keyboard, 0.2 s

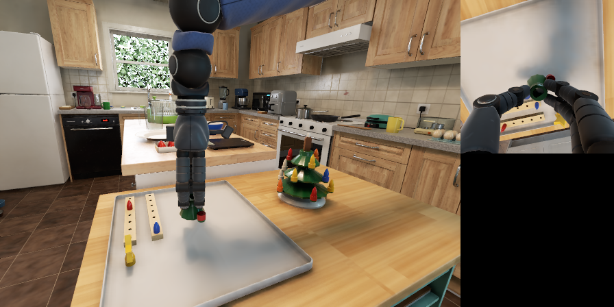R -76 214 431, 0 100 0, 12 0 -99, 23, tips 0 -24 176, 15 21 178, -15 23 178. Base. Camera 318, 1 26 97, 100 -3 0

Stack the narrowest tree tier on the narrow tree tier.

> d29 r29 w19 q5 x15 thumb 0 4 -2 index 0 -4 -1 middle 0 -3 -1
